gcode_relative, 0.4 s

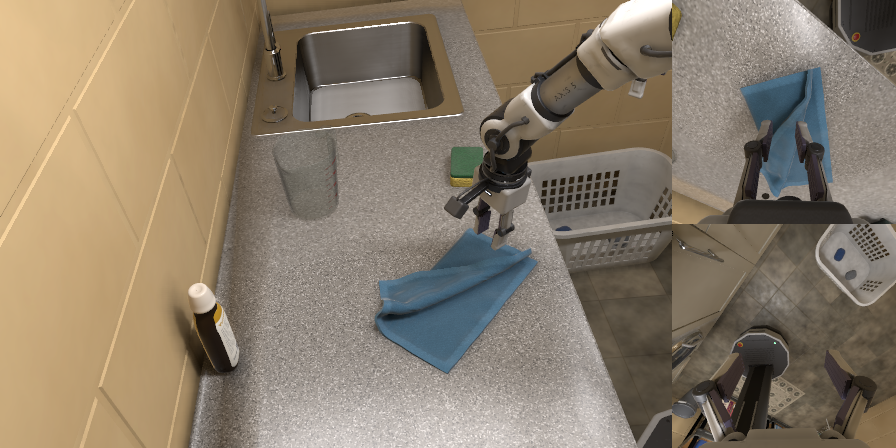R 562 -252 98, 0 0 -100, 0 -100 0, 96. L 577 284 89, 9 -2 -100, -97 23 -10, 30. Camera 215 907 803, 56 -46 -69, -71 -69 -11

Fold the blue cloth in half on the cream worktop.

T1 G91 G1 X0.3 Y-0.1 Z-0.1
T2 G91 G1 X62.5 Y59.9 Z-8.5 A0.9 B3.0 C-17.4 S33.7
